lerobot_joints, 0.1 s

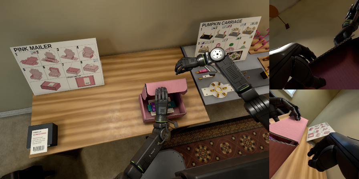R joints 40 26 -33 71 95 -71 -69, 564 -81 200, 4 37 -93, 14 92 37, 3, tips 9 28 104, 20 44 106, 3 43 106, -10 42 102, -23 43 92. L joints 1 19 -52 97 -113 -48 124, 465 31 188, 93 -23 -29, -30 0 -95, 53, tips 12 -6 104, 18 -71 105, 4 -72 105, -11 -72 102, -24 -75 91. Torso joints 810. Base. Camera 176 286 925, 41 -14 -90, -20 -98 6
{"right_j1.pos": 40.5, "right_j2.pos": 26.3, "right_j3.pos": -33.3, "right_j4.pos": 70.9, "right_j5.pos": 94.6, "right_j6.pos": -70.8, "right_j7.pos": -68.8, "right_grip.pos": 4, "right_thumb_x.pos": 9.1, "right_thumb_y.pos": 27.8, "right_thumb_z.pos": 103.7, "right_index_x.pos": 19.5, "right_index_y.pos": 44.3, "right_index_z.pos": 106.2, "right_middle_x.pos": 2.8, "right_middle_y.pos": 42.5, "right_middle_z.pos": 105.7, "right_ring_x.pos": -10.3, "right_ring_y.pos": 41.7, "right_ring_z.pos": 102.4, "right_little_x.pos": -23.3, "right_little_y.pos": 43.5, "right_little_z.pos": 92.0, "left_j1.pos": 0.5, "left_j2.pos": 18.5, "left_j3.pos": -51.5, "left_j4.pos": 96.8, "left_j5.pos": -113.4, "left_j6.pos": -47.7, "left_j7.pos": 123.8, "left_grip.pos": 65, "left_thumb_x.pos": 12.5, "left_thumb_y.pos": -6.2, "left_thumb_z.pos": 104.4, "left_index_x.pos": 18.0, "left_index_y.pos": -70.7, "left_index_z.pos": 105.4, "left_middle_x.pos": 3.8, "left_middle_y.pos": -72.2, "left_middle_z.pos": 105.2, "left_ring_x.pos": -10.6, "left_ring_y.pos": -72.1, "left_ring_z.pos": 101.8, "left_little_x.pos": -23.6, "left_little_y.pos": -74.5, "left_little_z.pos": 91.5, "t1.pos": 809.6, "forward.pos": 0.0, "left.pos": 0.0, "turn_left.pos": 0.0}

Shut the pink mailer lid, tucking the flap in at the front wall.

{"right_j1.pos": 40.8, "right_j2.pos": 21.5, "right_j3.pos": -36.9, "right_j4.pos": 75.5, "right_j5.pos": 89.9, "right_j6.pos": -67.6, "right_j7.pos": -62.1, "right_grip.pos": 0, "right_thumb_x.pos": 11.1, "right_thumb_y.pos": 29.8, "right_thumb_z.pos": 103.7, "right_index_x.pos": 18.5, "right_index_y.pos": 42.3, "right_index_z.pos": 105.2, "right_middle_x.pos": 3.3, "right_middle_y.pos": 42.4, "right_middle_z.pos": 105.7, "right_ring_x.pos": -10.3, "right_ring_y.pos": 41.7, "right_ring_z.pos": 102.4, "right_little_x.pos": -23.2, "right_little_y.pos": 43.5, "right_little_z.pos": 92.0, "left_j1.pos": 0.6, "left_j2.pos": 18.4, "left_j3.pos": -51.5, "left_j4.pos": 96.6, "left_j5.pos": -113.3, "left_j6.pos": -47.6, "left_j7.pos": 123.9, "left_grip.pos": 62, "left_thumb_x.pos": 12.7, "left_thumb_y.pos": -6.3, "left_thumb_z.pos": 103.9, "left_index_x.pos": 17.2, "left_index_y.pos": -70.7, "left_index_z.pos": 105.5, "left_middle_x.pos": 4.2, "left_middle_y.pos": -68.4, "left_middle_z.pos": 104.8, "left_ring_x.pos": -10.5, "left_ring_y.pos": -70.6, "left_ring_z.pos": 101.8, "left_little_x.pos": -22.8, "left_little_y.pos": -75.2, "left_little_z.pos": 91.6, "t1.pos": 809.4, "forward.pos": -0.1, "left.pos": 0.0, "turn_left.pos": 0.0}
